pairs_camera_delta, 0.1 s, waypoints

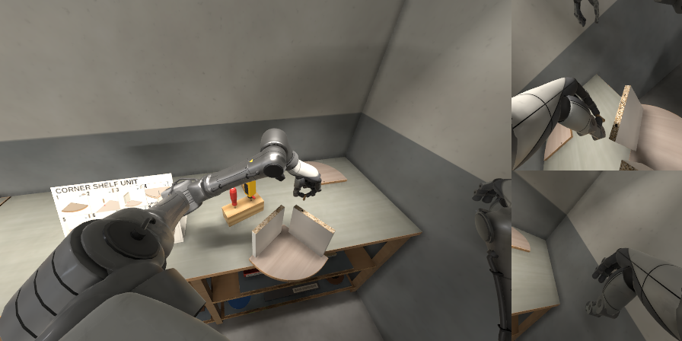R 575 98 444, 35 53 77, 46 -82 35, 48, tips 13 19 134, 25 83 135, 7 83 136, -11 84 131. L 172 89 618, 5 77 64, -100 6 1, 0, tips 18 -41 122, 19 -60 124, 7 -48 68, -11 -47 60. Base. Head 36 39. Camera 716, 0 -78 -63

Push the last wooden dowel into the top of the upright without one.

R: position x=-1 y=-1 z=+1 rotation rx=+0.3 ry=-0.1 rz=-0.2 grip=+1 thumb thumb_x=+0 thumb_y=+0 thumb_z=+0 ring ring_x=+0 ring_y=-1 ring_z=+0 | L: position x=+4 y=+29 z=+13 rotation rx=-0.2 ry=+1.0 rz=+0.0 grip=+1 thumb thumb_x=-1 thumb_y=-6 thumb_z=-2 index index_x=+1 index_y=+5 index_z=-3 middle middle_x=+0 middle_y=+0 middle_z=+0 ring ring_x=+0 ring_y=+1 ring_z=+1 | base forward=+0 left=+0 turn_left=+0.0 | head pan=-0.1 tilt=+0.0
